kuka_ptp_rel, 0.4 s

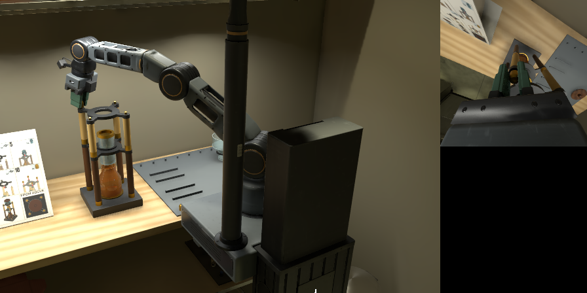R joints -35 48 38 0 79 0, 585 363 363, 21 15 -96, 57 -82 0, 17. Torso joints 588. Base. Camera -929 735 880, 78 -47 -41, -51 -86 2

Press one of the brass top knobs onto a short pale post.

PTP_REL {A1 -0.02, A2 -0.34, A3 2.45, A4 0.00, A5 -2.07, A6 0.01}
GRIP(0.4)
